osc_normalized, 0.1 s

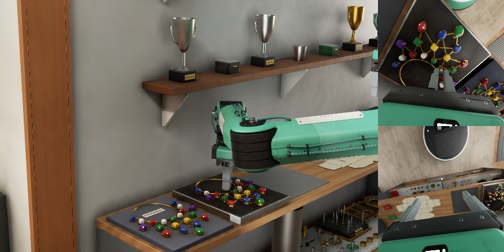R 402 -135 313, 0 0 -100, 0 100 0, 110. L 634 292 57, 1 1 -100, -50 86 0, 13. Camera -387 1483 671, 68 -68 -27, -71 -71 2

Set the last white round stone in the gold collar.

[0.000, 0.000, 0.000, 0.000, 0.000, 0.000, -1.00, 0.001, -0.004, -0.001, 0.000, 0.000, 0.000, 1.00]
